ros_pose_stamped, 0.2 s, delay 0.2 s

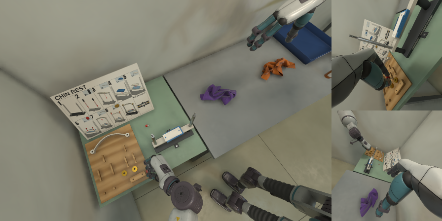R 514 -308 436, 0 0 -100, 59 81 0, 119, tips 21 -14 152, 30 130 154, 6 130 155. L 588 315 107, 36 47 -80, -86 51 -9, 1, tips 21 -40 153, 25 -68 155, 9 -54 85. Base. Camera 501 276 837, 28 -29 -91, -75 -66 -2
right_pose: {position: {x: 0.5137, y: -0.3077, z: 0.4358}, orientation: {x: -0.310, y: -0.951, z: 0.001, w: 0.002}}
right_gripper: {position: 0.1190}
right_thumb: {thumb_x: 0.0214, thumb_y: -0.0136, thumb_z: 0.1519}
right_index: {index_x: 0.0299, index_y: 0.1296, index_z: 0.1536}
right_middle: {middle_x: 0.0058, middle_y: 0.1303, middle_z: 0.1545}
left_pose: {position: {x: 0.5884, y: 0.3147, z: 0.1066}, orientation: {x: -0.482, y: 0.818, z: 0.117, w: 0.290}}
left_gripper: {position: 0.0006}
left_thumb: {thumb_x: 0.0207, thumb_y: -0.0403, thumb_z: 0.1534}
left_index: {index_x: 0.0247, index_y: -0.0683, index_z: 0.1549}
left_middle: {middle_x: 0.0089, middle_y: -0.0541, middle_z: 0.0848}
base: {forward: 0.0000, left: 0.0000, turn_left: 0.000}

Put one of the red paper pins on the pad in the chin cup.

right_pose: {position: {x: 0.5135, y: -0.3076, z: 0.4353}, orientation: {x: -0.310, y: -0.951, z: 0.001, w: 0.002}}
right_thumb: {thumb_x: 0.0212, thumb_y: -0.0135, thumb_z: 0.1519}
right_index: {index_x: 0.0300, index_y: 0.1295, index_z: 0.1536}
right_middle: {middle_x: 0.0057, middle_y: 0.1302, middle_z: 0.1545}
left_pose: {position: {x: 0.5576, y: 0.2423, z: 0.1318}, orientation: {x: -0.357, y: 0.883, z: 0.074, w: 0.297}}
left_gripper: {position: 0.0000}
left_thumb: {thumb_x: 0.0218, thumb_y: -0.0488, thumb_z: 0.1513}
left_index: {index_x: 0.0257, index_y: -0.0601, index_z: 0.1529}
left_middle: {middle_x: 0.0089, middle_y: -0.0551, middle_z: 0.0812}
base: {forward: -0.0001, left: -0.0001, turn_left: 0.000}
